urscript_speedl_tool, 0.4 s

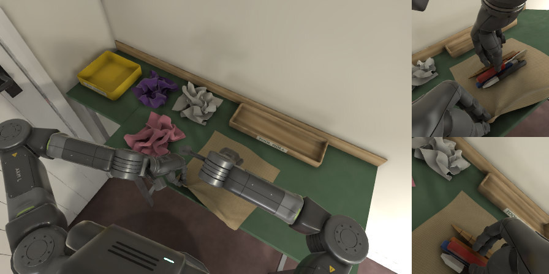R 78 728 320, -3 100 -6, 49 7 87, 19, tips 15 30 125, 24 64 125, 7 64 126, -10 41 65, -22 39 59. L -50 741 285, 25 94 -22, -67 1 -74, 0, tips 14 -38 125, 23 -48 125, 6 -49 126, -10 -43 56, -22 -42 51. Base. Camera 775, 3 85 52, 100 -4 0

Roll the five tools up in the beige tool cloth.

speedl(in_tool([-0.106, -0.055, -0.053, 0.07, 0.07, -0.16]), a=5) # right
rq_move(205) # right
set_thumb([0.000, 0.000, 0.000]) # right
set_index([0.000, 0.000, 0.000]) # right
set_middle([0.000, 0.000, 0.000]) # right
set_ring([0.000, -0.003, 0.003]) # right
set_little([0.000, 0.000, 0.000]) # right
speedl(in_tool([0.002, -0.001, 0.001, -0.15, -0.24, -0.02]), a=5) # left
rq_move(255) # left
set_thumb([0.000, 0.000, 0.000]) # left
set_index([0.000, 0.000, 0.000]) # left
set_middle([0.000, 0.000, 0.000]) # left
set_ring([0.000, 0.000, 0.000]) # left
set_little([0.000, 0.000, 0.000]) # left
set_base([0.000, 0.000, 0.000])
